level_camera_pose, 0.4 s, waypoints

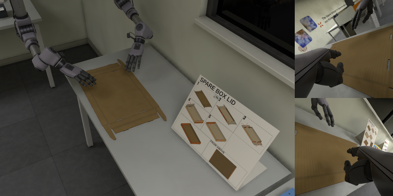R -367 978 1250, 20 98 -2, 95 -19 -26, 45, tips 24 76 100, 29 133 108, 5 140 114, -19 134 108, -43 116 93. L -89 977 1417, -9 98 -18, 27 19 94, 44, tips 24 -76 100, 29 -130 110, 5 -139 114, -19 -133 108, -43 -115 93. Camera 1786, 0 66 75, 100 0 0
R408744563520598498595481474045t500500500i500500500m500500500r500500500l500500500 L478744604491598482527519594044t500500500i500500500m500500500r500500500l500500500

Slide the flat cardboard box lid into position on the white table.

R408758563497600501597503475045l499502498 L478758605501600503528497596044t500501500i501497498m500501500l500499499
